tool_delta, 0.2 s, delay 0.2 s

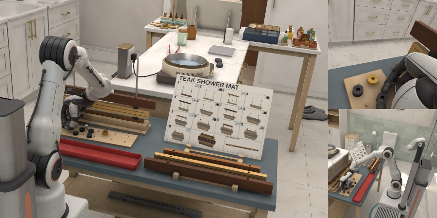R -379 845 1616, -30 94 -18, -51 0 86, 6, tips 25 47 154, 25 86 156, 9 63 90, -14 60 80, -31 60 73. Base. Camera 856, 3 41 91, 100 -7 0

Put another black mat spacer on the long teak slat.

R515503451498500506494t500506498i501494498m500501499r500502499l501500500 B500500500
